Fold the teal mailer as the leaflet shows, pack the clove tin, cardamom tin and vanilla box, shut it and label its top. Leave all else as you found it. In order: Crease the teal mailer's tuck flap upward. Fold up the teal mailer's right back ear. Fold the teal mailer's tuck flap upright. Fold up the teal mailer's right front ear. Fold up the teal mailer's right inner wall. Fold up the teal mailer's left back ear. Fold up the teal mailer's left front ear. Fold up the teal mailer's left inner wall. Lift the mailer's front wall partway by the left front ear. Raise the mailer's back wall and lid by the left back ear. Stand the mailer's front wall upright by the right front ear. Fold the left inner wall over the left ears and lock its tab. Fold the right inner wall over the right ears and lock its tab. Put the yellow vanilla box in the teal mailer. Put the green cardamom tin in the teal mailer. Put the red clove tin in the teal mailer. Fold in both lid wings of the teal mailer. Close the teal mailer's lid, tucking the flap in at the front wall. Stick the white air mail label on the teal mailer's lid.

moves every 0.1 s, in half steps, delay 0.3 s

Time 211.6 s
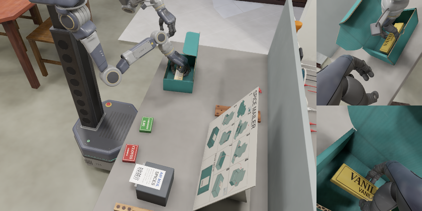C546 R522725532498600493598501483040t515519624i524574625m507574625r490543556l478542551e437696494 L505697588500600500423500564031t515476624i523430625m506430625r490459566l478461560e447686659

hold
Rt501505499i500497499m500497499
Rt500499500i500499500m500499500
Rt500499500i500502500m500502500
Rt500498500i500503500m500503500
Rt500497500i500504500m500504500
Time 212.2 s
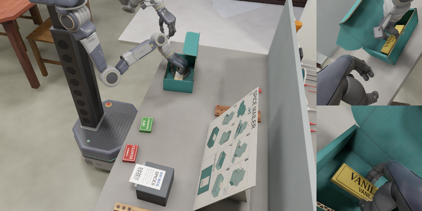C546 R522726532498600493598500483042t515517624i524574625m507574625r490543556l478542551e436697494 L505697588500600500423500564031t515476624i523430625m506430625r490459566l478461560e448686659

Rt500493500i500508500m500508500r500499502l500499501
Rt500485500i500515500m500515500r500496504l501497503
Ri500515500m500514500r500499505l500499504
Rt500491500r500499503l500499503
Ri500503500r500501505l501499506
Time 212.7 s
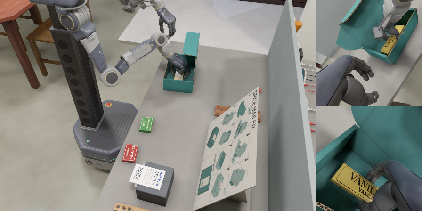C546 R522726532498600493598500483050t515514624i524579625m507579625r490543556l478542551e436697494 L505697588500600500423500564031t515476624i523430625m506430625r490459566l478461560e448686659

hold
hold
Rr500500502
hold
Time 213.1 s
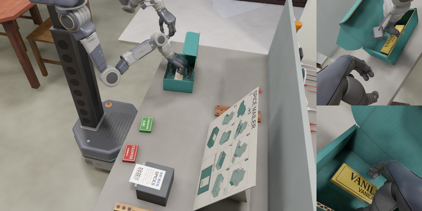C546 R522726532498600493598500483078t515501624i524593626m507592625r490541561l478539556e436697494 L505697588500600500423500564031t515476624i523430625m506430625r490459566l478461560e448686659

Rr500499501
Rr500499501
R497484499
R497460499
R495434498
R491412495
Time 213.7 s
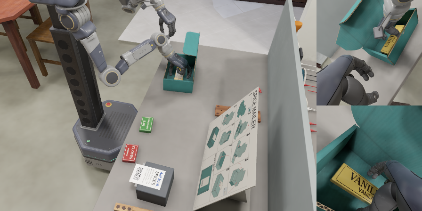C546 R522726532498600493598500483078t515500624i524593626m507593625r490541566l479539559e436697494 L505697588500600500423500564031t515476624i523430625m506430625r490459566l478461560e448686659

R477410480502504499500
R458426457504506498500
R447450436506508499500e466510478
R438474423506508499500
